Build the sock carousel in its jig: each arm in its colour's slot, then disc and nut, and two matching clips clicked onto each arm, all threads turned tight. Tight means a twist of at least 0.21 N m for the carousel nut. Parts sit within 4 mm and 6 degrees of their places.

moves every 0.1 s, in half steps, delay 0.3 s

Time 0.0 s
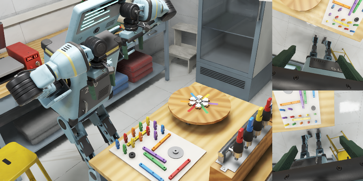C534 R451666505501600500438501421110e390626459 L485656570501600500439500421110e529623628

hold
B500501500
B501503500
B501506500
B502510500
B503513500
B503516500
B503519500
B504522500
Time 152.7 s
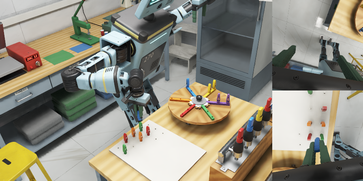C534 R490719530500600500410500543012e414669536 L584656671500600500438500421110e611639731

R594490574502468499500
R594488574500468500500e625494467
R594486574500468500500e629490477
R596486573502468499500e632492490
R594488574502468499500e633494503
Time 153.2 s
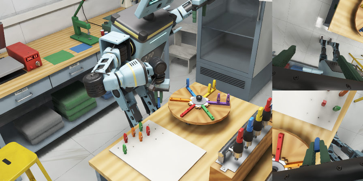C534 R517716551500600500401500514012e446668523 L584656671500600500438500421110e611639732

R594486574502470499500e629492514
R596486576502470499500e629490525
R593490573500472500500
R586494568499480498500
R576500559500488497500
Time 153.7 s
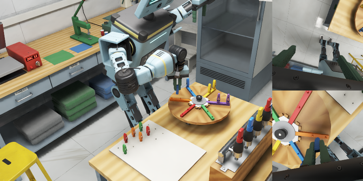C534 R543712571499600500401499485012e482666525 L584656671500600500438500421110e611639732

R550510539
R524514519
R508512506
hold
hold
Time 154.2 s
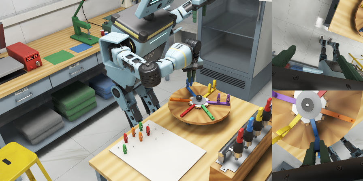C534 R560713584500600500403500474012e502666534 L585656671500600500438500421110e611639732

hold
R499514498
R497528500500498500500
R498534501
R500530500
R500526500
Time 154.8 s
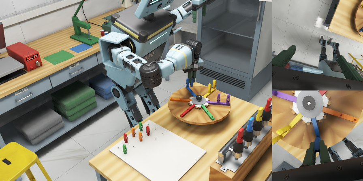C534 R560716584500600500403500474012e502668534 L584656671500600500438500421110e611639732

R500524500
R500522500
R499524498
R499526498
hold
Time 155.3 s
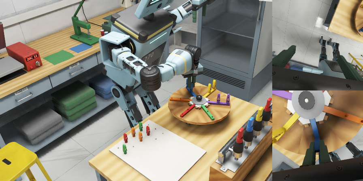C534 R560722584501600500404500474012e502672534 L584656671500600500438500421110e611639732

hold
hold
R499512498
R499502498501500502512
R499500498
hold
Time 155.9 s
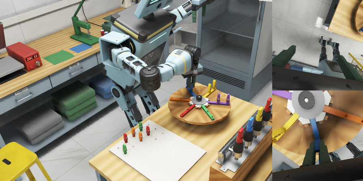C534 R560722585501600500404501474012e502672534 L584656671500600500438500421110e611639732

hold
R500496500
R500486500
R502468499e501476502
R500442500e503462503
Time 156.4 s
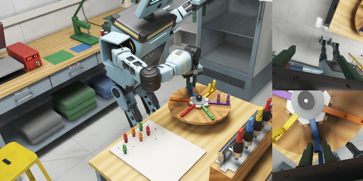C534 R560722584500600500404500474024e502672533 L584656671500600500438500421110e611639732

R495424497e498456501
R476434484
R454456466500504500500
R428488449498516501500
R412512439498530501500
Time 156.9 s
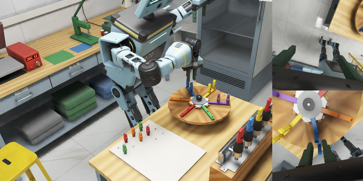C534 R558707583501600500404501474024e500663533 L585656671500600500438500421110e611639732

R405526434501540502500
R404532433501546502500
R405534434500548500500e368512483
R405532434498548501500
R406532436498546501500
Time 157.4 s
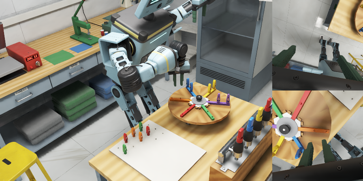C534 R534710567500600500400500503024e472666523 L584656671500600500438500421110e611639732

R404534436501546502500
R405532434500548500500
R405532434498548501500
R406534436500544503500
R411536437500540500500
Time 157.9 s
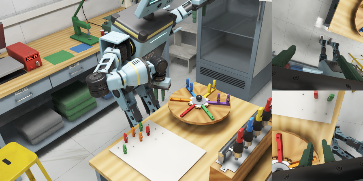C534 R508719548501600500412501547024e434669526 L584656671500600500438500421110e611639732

R427540450500526500500
R448542465498512501500
R474538480
R493532492
R500520500
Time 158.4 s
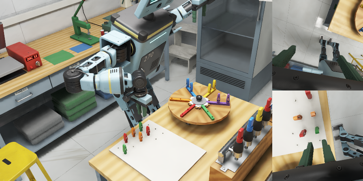C534 R486729534500600500429500571024e410669539 L584656671500600500438500421110e611639732

hold
hold
hold
R501512502
R501526502
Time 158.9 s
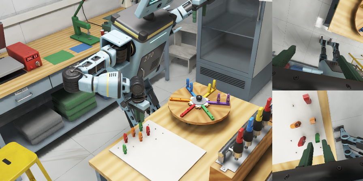C534 R485734533500600500429500571024e409669539 L584656671500600500438500421110e611639732

R500540500
R500548500
R500540500
R500524500
R500510500
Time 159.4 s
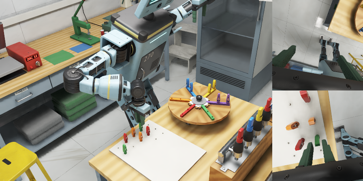C534 R486742533500600500429500571024e411670538 L584656671500600500438500421110e611639732

hold
hold
R500500500502498499476
hold
R500500500500500500500
hold
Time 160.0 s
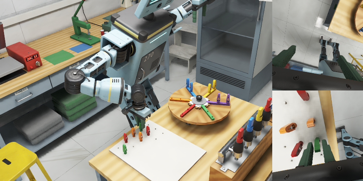C534 R486745533500600500429500571024e411670538 L584656671500600500438500421110e611639732

hold
hold
R500486500
R503466500
R520442498500498500500
R543428494500494500500
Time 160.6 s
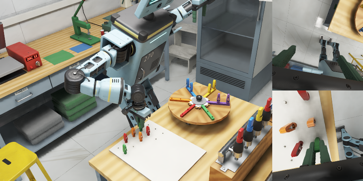C534 R486745533500600500429500570012e411670538 L584656671500600500438500421110e611639732

R574434491500482500500
R600446489500468500500e597502447
R613458489501460502500e611498448
R616464486500456500500
R616470489500456500500
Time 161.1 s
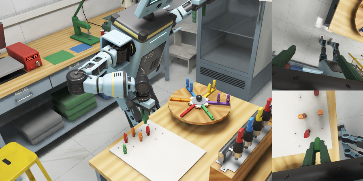C534 R498729532500600500422500563012e424670530 L584656671500600500438500421110e611639732

R614470490499456498500
R616468489499456498500
R616468489499458498500e616484496
R616468489499458498500
R617468488499456498500
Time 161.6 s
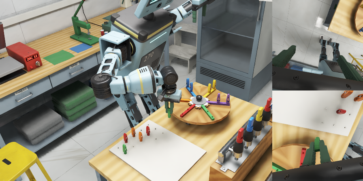C534 R529719529500600500403500526012e456670522 L584656671500600500438500421110e611638732

R617470488500456500500
R613474489500460500500
R600488490499472498500
R581504490497484497500
R547520493
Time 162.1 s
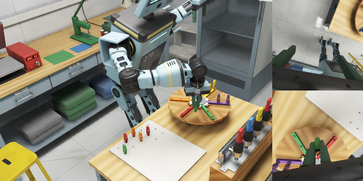C534 R562710526499600501401499485012e489665528 L584656671500600500438500421110e611638732

R517528495
R502520496
hold
hold
hold
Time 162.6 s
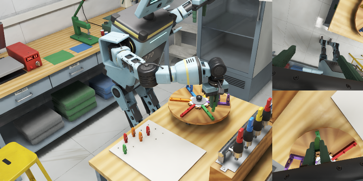C534 R576713524500600500403500474012e500666533 L584656671500600500438500421110e611639732

R500516500
R498530501501498502500
R497534500
R500530500
R500528500
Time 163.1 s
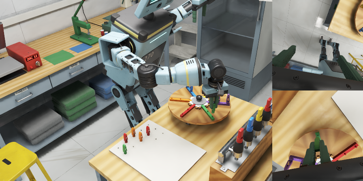C534 R576716524500600500403500474012e500668533 L584656671500600500438500421110e611639732

R499526498
R497524500
R497532500500500500500
hold
R499532498
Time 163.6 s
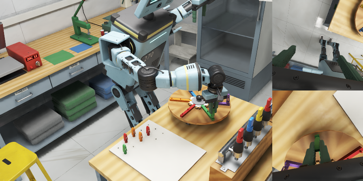C534 R576721524500600500403500474012e500670532 L584656671500600500438500421110e611638732

hold
hold
R499518498
R499506498501500502512
R499502498
hold
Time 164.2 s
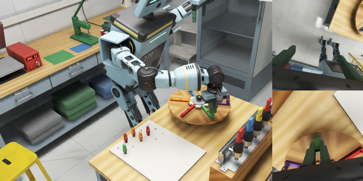C534 R576721524501600500403501474012e500671532 L584656671500600500438500421110e611639732

hold
R500496503
R500484500
R502466499
R499438498
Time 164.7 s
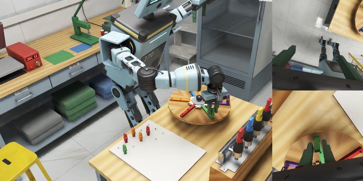C534 R576721524500600500403500474024e499671532 L584656671500600500438500421110e611638732

R492420499
R464432489498502501500
R432460480498504501500
R404494472500514500500e408496461
R387518469500524500500
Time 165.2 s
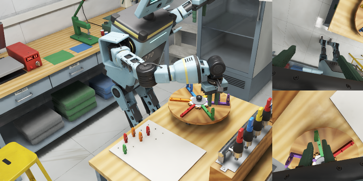C534 R573706524500600500403500474024e497663531 L585656671500600500438500421110e611638732

R382530468501534502500
R382530468501538502500
R382532468501538502500
R383532467500540500500
R383532467500540500500
